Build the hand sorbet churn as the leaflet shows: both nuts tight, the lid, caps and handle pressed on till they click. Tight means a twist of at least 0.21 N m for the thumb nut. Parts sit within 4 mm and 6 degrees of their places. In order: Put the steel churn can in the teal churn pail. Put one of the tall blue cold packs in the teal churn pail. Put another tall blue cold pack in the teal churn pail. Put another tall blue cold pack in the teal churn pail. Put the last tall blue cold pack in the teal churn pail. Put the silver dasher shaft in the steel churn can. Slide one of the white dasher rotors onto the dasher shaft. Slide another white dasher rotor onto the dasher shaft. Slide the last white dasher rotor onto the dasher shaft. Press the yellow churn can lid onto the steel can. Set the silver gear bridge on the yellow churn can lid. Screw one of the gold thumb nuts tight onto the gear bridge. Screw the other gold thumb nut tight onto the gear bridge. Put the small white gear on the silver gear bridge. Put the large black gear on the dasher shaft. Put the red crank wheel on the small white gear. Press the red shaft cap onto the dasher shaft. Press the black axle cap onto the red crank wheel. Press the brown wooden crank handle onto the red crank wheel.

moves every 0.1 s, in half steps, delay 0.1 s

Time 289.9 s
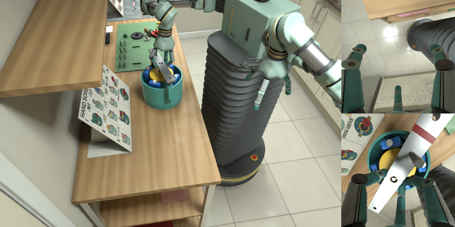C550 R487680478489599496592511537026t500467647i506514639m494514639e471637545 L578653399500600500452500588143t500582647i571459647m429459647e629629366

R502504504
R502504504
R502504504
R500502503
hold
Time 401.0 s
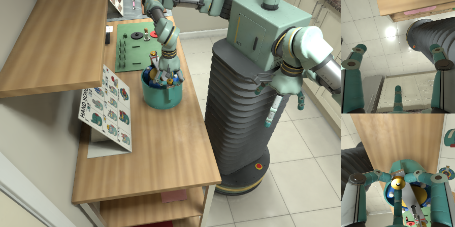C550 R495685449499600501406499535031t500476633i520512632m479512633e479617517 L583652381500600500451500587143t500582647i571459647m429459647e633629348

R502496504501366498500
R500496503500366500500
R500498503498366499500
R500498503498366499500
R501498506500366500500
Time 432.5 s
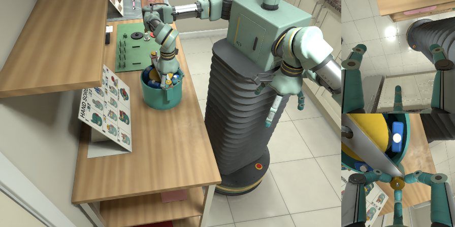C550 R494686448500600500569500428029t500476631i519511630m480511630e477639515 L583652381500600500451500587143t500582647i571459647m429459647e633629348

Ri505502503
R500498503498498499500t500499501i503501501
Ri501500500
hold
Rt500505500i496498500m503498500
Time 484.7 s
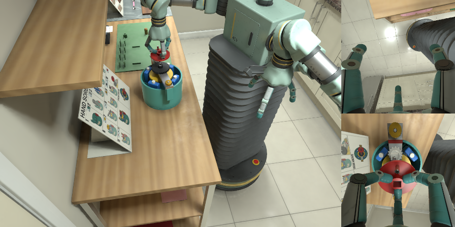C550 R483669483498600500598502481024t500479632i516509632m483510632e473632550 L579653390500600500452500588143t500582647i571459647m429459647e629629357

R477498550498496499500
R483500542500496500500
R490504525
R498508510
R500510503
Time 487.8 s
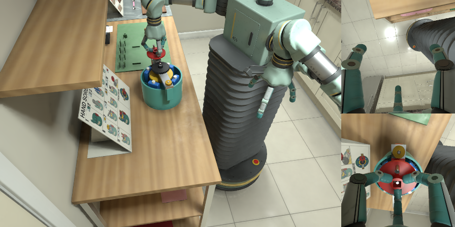C550 R479674491498600499599501484024t500478632i516509631m482509632e474635559 L579653390500600500452500588143t500582647i571459647m429459647e629629357

R501516506e498524499
R501522506e499528502
R501518506500502500500i479486482m523485480e499524502
R501512506e500510500
hold
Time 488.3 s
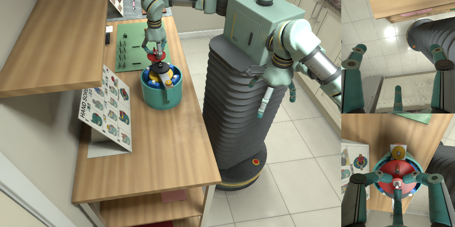C550 R479677491499600499599501484024t500478632i516509631m482509632e474638559 L579653390500600500452500588143t500582647i571459647m429459647e629629357

hold
hold
R500498503
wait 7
Rt500517489i481487483m522486481
Rt500508495i490493493m512492492
R501498506t500499500i499500500m501500500
R500498507t500498500i501501500m499501500
Rt500497500i502502500m498501500
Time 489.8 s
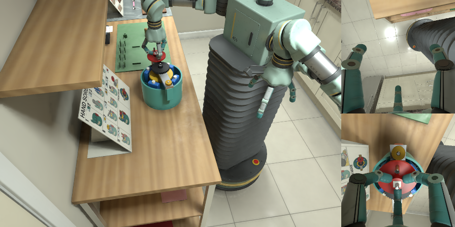C550 R479678491499600499599501483027t500477632i517509632m481510633e474638559 L579652390500600500452500588143t500582647i571459647m429459647e629629357

Rt500496500i503502500m497501500
Rt500496500i506503500m496503499
Rt500498501
Rm497503500
R502498501m499501500
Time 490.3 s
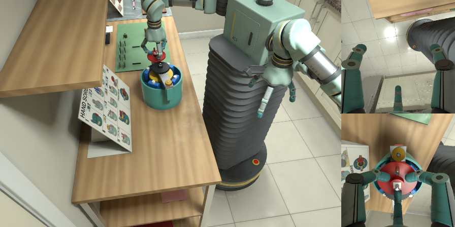C550 R479678492499600499599501483037t500473632i522513632m477513632e474638559 L579652390500600500452500588143t500582647i571459647m429459647e629629357

Ri501501501
hold
hold
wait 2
R500488503
R502474504t500501500
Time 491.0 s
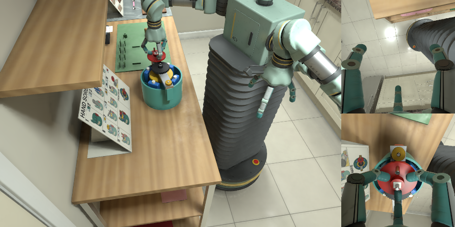C550 R479677491499600499599501483038t500473633i523513633m476514632e474638559 L579652390500600500452500588143t500582647i571459647m429459647e629629357

R502458511500498497500t500504500i497498500m504498500
R503448520
R504452539t500500499i499499499m501500500
R505464562t500508495i488493492m511494493
R507484591t500499500i499500500m501500500
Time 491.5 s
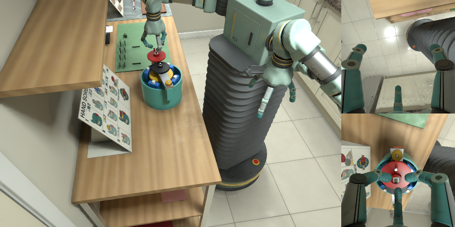C550 R479669495500600499599500484032t500476632i521512632m479512632e475633561 L579652390500600500452500588143t500582647i571459647m429459647e629629357

R507502612t500505498i492496496m508495496
R506520627t500497503i505503504m496502504
R505534633498502499500
R505544633
R505548633t500499500m498501501
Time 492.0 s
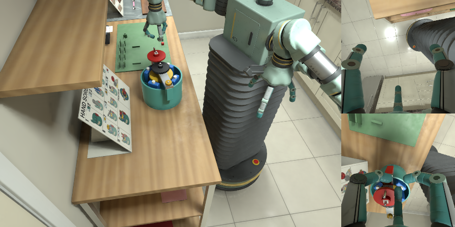C550 R479672520500600498599500483028t500477633i519511632m481511632e483634584 L579652390500600500452500588143t500582647i571459647m429459647e629629357

R504552630
R505556628
R505560626
R506562624
R504564623502502501500
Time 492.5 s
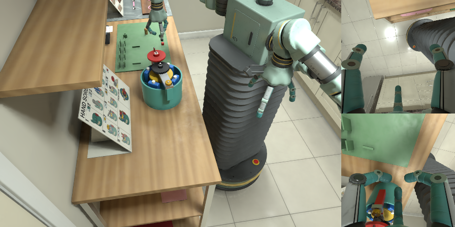C550 R479686551500600498599499483030t500477632i520512633m480511633e508639615 L579652391500600500452500588143t500582647i571459647m429459647e629629357

R504566623
R505568621
R505570618
R506574614502502501500
R506576609
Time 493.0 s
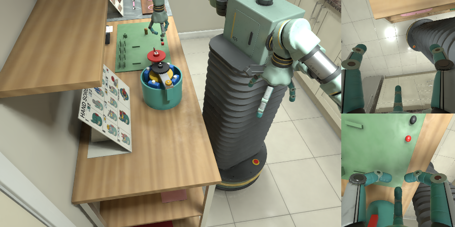C550 R479702577500600499598499482030t500477632i520512633m480511633e529635627 L579652391500600500452500588143t500582647i571459647m429459647e629629357

R505574597e543496515
R506570582
R504558561502500501500
R505546545
R503528527
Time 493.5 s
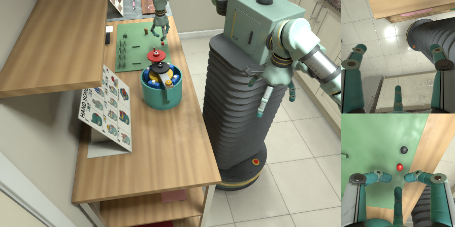C550 R480717594500600499598500482030t500477632i520512633m480511633e536634629 L579652391500600500452500588143t500582647i571459647m429459647e629629357

hold
R502502504
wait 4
R502496497
hold
R503496495
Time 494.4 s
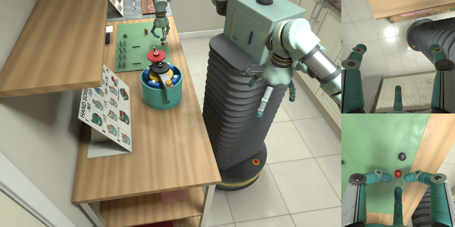C550 R480718595500600500598500482030t500477632i520512633m480511633e536634629 L579652391500600500452500588143t500582647i571459647m429459647e629629357

hold
hold
hold
R501512498
R502530497
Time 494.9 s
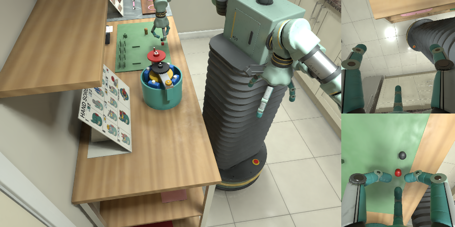C550 R480719595500600500598500482030t500477632i520512633m480511633e536634629 L579652391500600500452500588143t500582647i571459647m429459647e629629357

R502544497
R502548497500502500500
R501542498
R503532500
R503518502
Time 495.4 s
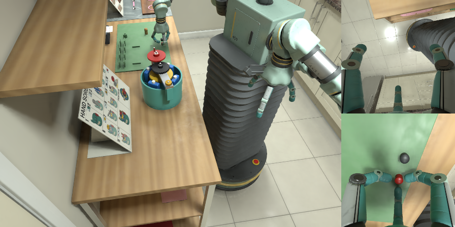C550 R480728594500600500598500481030t500477632i520512633m480511633e532636628 L579652391500600500452500588143t500582647i571459647m429459647e629629357

hold
hold
Rt500505500i496498500m504498500
Rt500512500i490494500m510494500
Rt500505498i493496496m507496496
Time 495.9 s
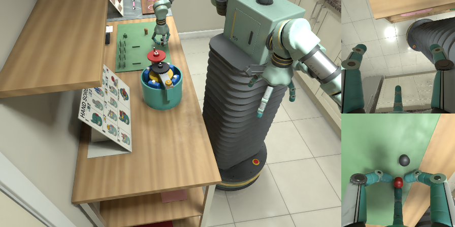C550 R480730594500600500598500481021t500482633i517510633m484509633e532636628 L579652391500600500452500588143t500582647i571459647m429459647e629629357

Rt500501500i498499500m502499500
Rt500503498i494496496m507496496
Rt500512493i484491489m516491489
Rt500519486i476486477m524486477
Rt500519486i475486476m524486476
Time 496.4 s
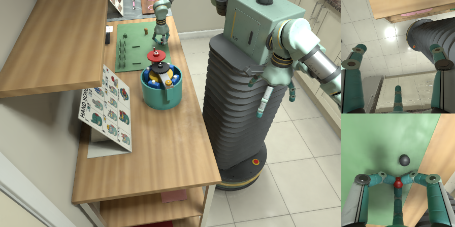C550 R480730594500600500598500481013t500485631i513507631m488507631e532636628 L579652391500600500452500588143t500582647i571459647m429459647e629629357

Rt500518486
hold
hold
hold
R501482498
R501464496
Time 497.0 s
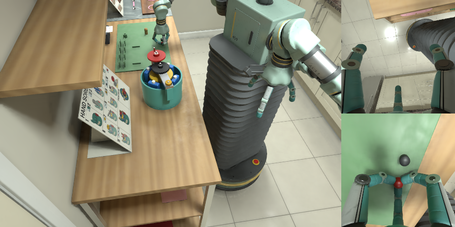C550 R480729594500600500598500481013t500486631i513507631m488507631e532636628 L579652391500600500452500588143t500582647i571459647m429459647e629629357

R502444480501500498500
R503432461e498504499
R504420435501500496500
R504412417502500494500
R506408401503500492500
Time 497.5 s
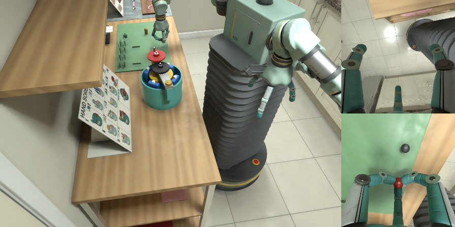C550 R480717587501600500598499481013t500486631i513507631m488507631e531636628 L579652391500600500452500588143t500582647i571459647m429459647e629629357

R506412394503500492500
R508416388502500494500
R507418385502500494500
R508420384
R508424384502500497500
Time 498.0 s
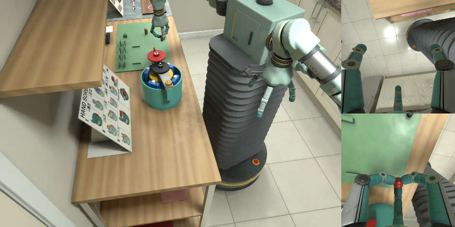C550 R482698563506600502598495481013t500486631i513507631m488507631e515638619 L579652391500600500452500588143t500582647i571459647m429459647e629629357

R511426383502500497500
R511428380
R513430377
R513434377500500503500
R514438375
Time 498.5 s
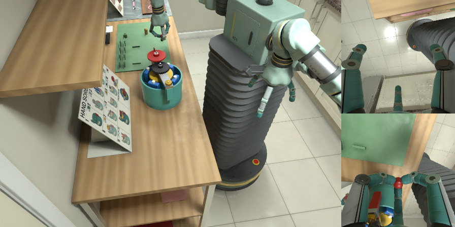C550 R484683537507600504598494480013t500486631i513507631m488507631e493639600 L579652391500600500452500588143t500582647i571459647m429459647e629629357

R514442375499500504500e418470374
R514446373499500504500e425470370
R512452372498498506500
R509462369498498506500
R504474366498500506500
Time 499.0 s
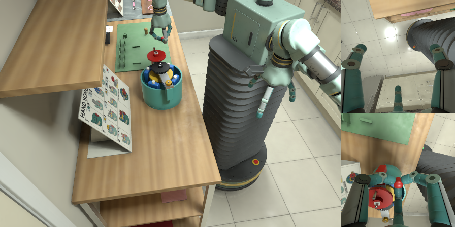C550 R487671510503600504598497481013t500486631i513507631m488507631e477633571 L579652390500600500452500588143t500582647i571459647m429459647e629629357

R497492368
R494508373496500502500
R488522392494500501500
R487530410
R487528435i474487476m525486476
